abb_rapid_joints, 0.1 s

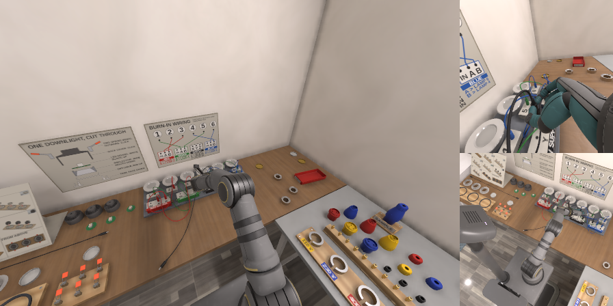R joints 8 52 19 82 77 -54 9, 684 -74 143, 81 -7 -58, -8 -100 1, 2, tips 16 29 91, 15 48 92, 5 38 52. Torso joints 567. Base. Camera 20 122 757, 75 -34 -57, -42 -91 0
MoveAbsJ [7.8,52.5,18.8,82.0,77.0,-54.0,9.2], vmax, fine, tool0;
g_MoveTo 1.5;
Set_thumb [15.6,28.6,91.2];
Set_index [15.3,47.6,92.2];
Set_middle [5.3,37.8,52.4];
Set_torso [566.8];
Set_base [0.0,0.0,0.0];

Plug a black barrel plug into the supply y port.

MoveAbsJ [5.6,61.8,17.1,74.6,74.0,-53.8,12.6], vmax, fine, tool0;
g_MoveTo 0.0;
Set_thumb [16.6,46.6,79.3];
Set_index [19.3,30.6,79.2];
Set_middle [5.4,37.9,52.4];
